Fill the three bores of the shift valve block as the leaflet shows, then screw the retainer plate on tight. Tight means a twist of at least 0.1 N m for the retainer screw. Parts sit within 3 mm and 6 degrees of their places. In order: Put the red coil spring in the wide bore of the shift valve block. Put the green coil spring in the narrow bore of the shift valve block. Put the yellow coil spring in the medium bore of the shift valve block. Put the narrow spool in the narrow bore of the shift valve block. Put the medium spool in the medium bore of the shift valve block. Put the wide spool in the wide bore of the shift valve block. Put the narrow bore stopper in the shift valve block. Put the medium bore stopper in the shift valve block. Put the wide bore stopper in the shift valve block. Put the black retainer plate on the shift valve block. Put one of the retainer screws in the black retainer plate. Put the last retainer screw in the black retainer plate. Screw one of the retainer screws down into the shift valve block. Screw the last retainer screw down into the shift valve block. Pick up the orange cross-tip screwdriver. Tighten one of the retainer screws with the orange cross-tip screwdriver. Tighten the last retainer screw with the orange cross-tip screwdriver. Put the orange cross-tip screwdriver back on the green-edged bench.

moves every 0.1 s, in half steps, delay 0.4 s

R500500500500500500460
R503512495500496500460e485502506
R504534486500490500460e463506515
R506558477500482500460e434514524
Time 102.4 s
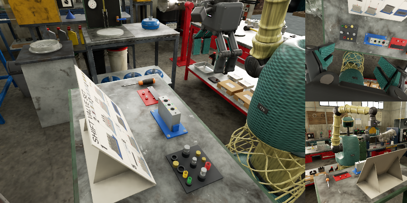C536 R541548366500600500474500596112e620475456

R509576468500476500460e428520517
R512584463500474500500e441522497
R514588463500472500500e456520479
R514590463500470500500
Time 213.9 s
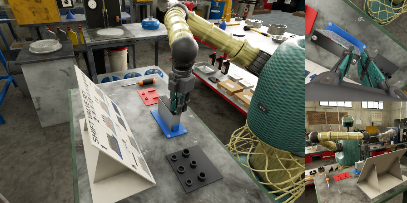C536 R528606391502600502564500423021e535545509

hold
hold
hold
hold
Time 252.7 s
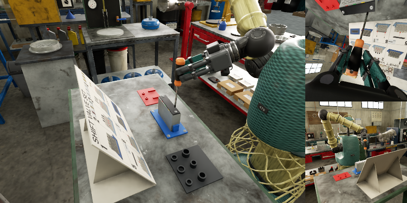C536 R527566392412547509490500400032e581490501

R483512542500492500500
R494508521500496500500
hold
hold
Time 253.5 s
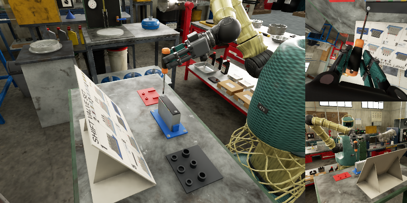C536 R518568415412547495505500400032e581501531

R502514499
R502512499
R501510498500514500500e490490467
R501508496500528500500e489476434
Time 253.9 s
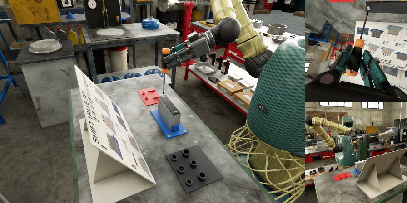C536 R518569415412547495505500400032e580502531

R500508492502534499500e493468419
R500506492502534499500e495472420
R499506496499534498500
R497506497498534499500
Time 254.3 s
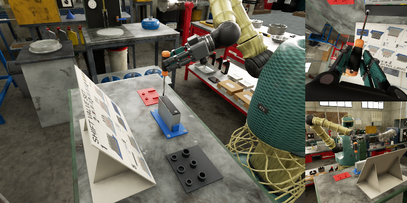C536 R518571415411546501498499400032e579499524

R498506494500536500500
R498506494500536500500e491490428
R498506494500534500500
R497506497498534501500
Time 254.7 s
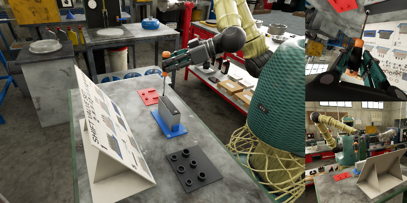C536 R518571414414546523474500404032e579494507

R497504497498536501500e488500439
R496504495500536500500
R494504495500536500500e507492431
R497504497498534501500e523482429
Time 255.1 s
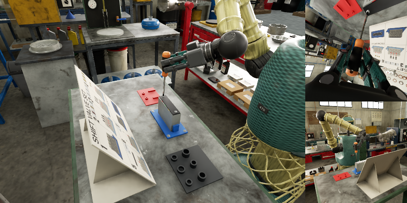C536 R518571413423546544451500413032e578491492

R499504498498522501500
hold
R499504502
hold
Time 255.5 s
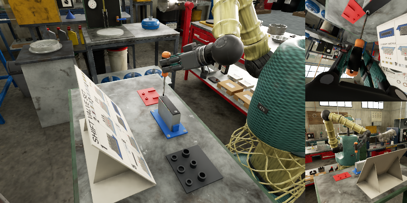C536 R517571412437546562430501428032e580490479

R498502501500502500500
R500494500500492500500
R502482501500484500500
R501466510494496495500
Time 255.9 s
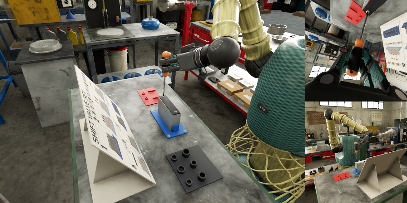C536 R517571412440546565426500432032e580489477

R499464523489516491500
R487488548478536483500
R478516575471550479500e462528563
R474538589465558479500e453540581
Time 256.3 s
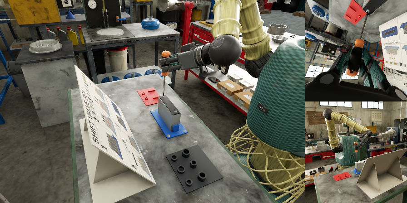C536 R517569412436546561431500428032e582488481

R475550591459562481500e456546590
R477556586456562486500e462548599
R478556581456562492500e473550608
R478560581455562496500e482552616
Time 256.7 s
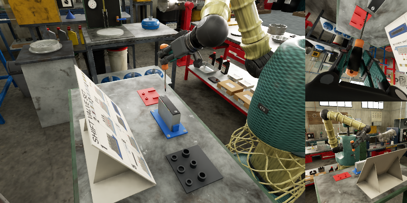C536 R514568424462565566413499451032e576493495

R476562582456562500500e495556624
R476560580456562507500e509558631
R477562578456562513500e523562635
R477562578458560519500e534564636
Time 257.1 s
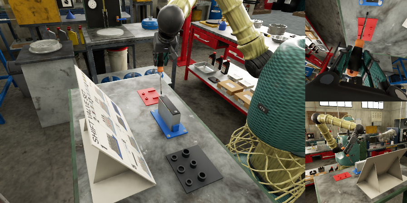C536 R509581443497586550400499496032e570503518

R476564576461560522500e543570633
R476566574464562527500e554572628
R476568574468562532500e560574618
R477570569471560536500e563572607
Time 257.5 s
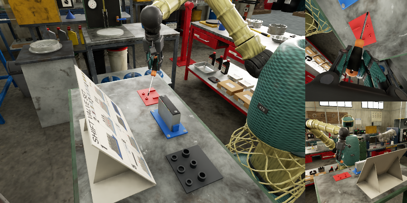C536 R504594460508598518409500542032e574516546

R479572563476558538500e558572591
R483570549483552536500e540584578
R489564532488544531500e519596565
R494554516494528521500e502582543
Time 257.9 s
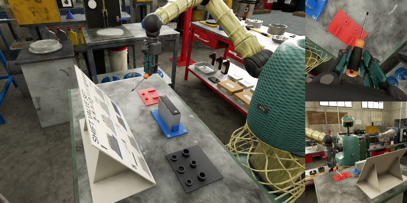C536 R498609477489599491438500579032e586532572

R497542505499512511500e495548520
R499524498
R501510498
hold
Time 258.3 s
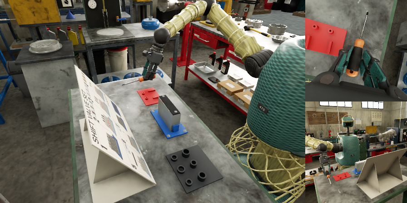C536 R495624486462592488470501595032e591551585

hold
hold
R499500498500500500517
hold
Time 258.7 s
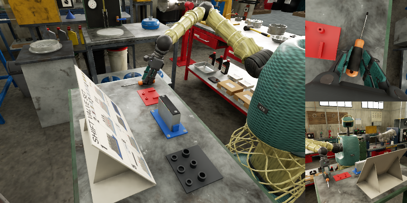C536 R494629487459591489473500596032e591553586

hold
hold
hold
hold
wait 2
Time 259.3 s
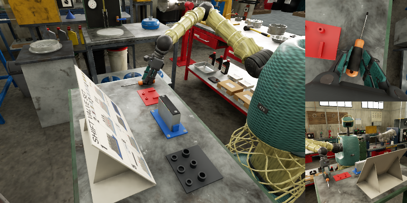C536 R494629487459591488473500596032e591553586

R502488499
R502466499e505502503
R501442498e503520510
R502424499e500534515
